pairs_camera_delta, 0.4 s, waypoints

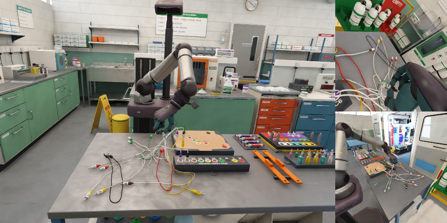R -26 101 906, -13 92 38, -87 7 -48, 0, tips 18 36 106, 19 56 108, 7 45 63, -10 43 56, -22 41 51. Base. Camera 506, 5 -95 -30

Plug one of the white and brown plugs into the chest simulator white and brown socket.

position x=+46 y=-18 z=+56 rotation rx=+13.4 ry=-30.1 rz=+1.6 thumb thumb_x=+1 thumb_y=+7 thumb_z=-4 index index_x=+1 index_y=-7 index_z=-4 middle middle_x=+0 middle_y=+0 middle_z=+0 ring ring_x=+0 ring_y=+0 ring_z=+0 little little_x=+1 little_y=-1 little_z=+1 | base forward=+0 left=+0 turn_left=+0.0
